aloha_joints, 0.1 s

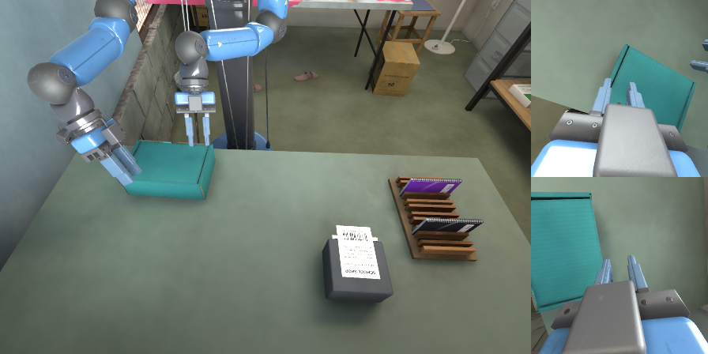R joints -9 31 66 25 -79 -94, 661 -25 969, 23 47 -85, 94 13 32, 30. L joints -27 -1 107 -24 -77 50, 516 89 959, 58 14 -80, 36 -93 10, 30. Torso joints 786. Base. Camera 969 351 1455, -60 -11 -80, -19 98 1
[-0.475, -0.025, 1.871, -0.412, -1.348, 0.870, 0.32, -0.164, 0.538, 1.155, 0.444, -1.374, -1.639, 0.32, 0.786, 0.000, 0.000, 0.000]

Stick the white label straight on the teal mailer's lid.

[-0.339, -0.079, 1.875, -0.451, -1.199, 1.010, 0.32, -0.168, 0.504, 1.303, 0.307, -1.634, -1.528, 0.32, 0.786, 0.000, 0.000, 0.000]
